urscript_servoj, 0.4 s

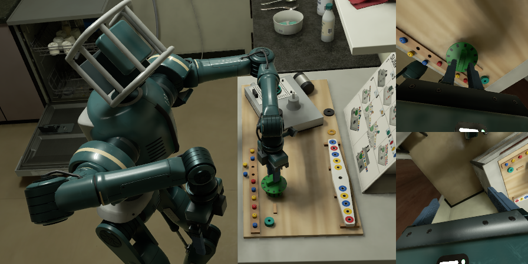R joints -17 131 34 108 -50 87 -144, 382 -292 339, 0 0 -100, 0 100 0, 110. L joints 84 37 -91 110 -97 87 117, 417 123 93, 0 0 -100, 71 -71 0, 25. Torso joints 441. Base. Camera 709 -885 1236, -35 66 -66, 92 36 -13
servoj([-0.2998, 2.2911, 0.5906, 1.8858, -0.8665, 1.5226, -2.5194]) # right
rq_move(0) # right
servoj([1.4593, 0.6540, -1.5951, 1.9122, -1.6873, 1.5156, 2.0466]) # left
rq_move(197) # left
set_torso([0.441])
set_base([0.000, 0.000, 0.0000])

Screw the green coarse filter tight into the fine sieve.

servoj([1.4341, 0.6527, -1.6089, 1.9052, -1.7158, 1.4922, 2.0462]) # left
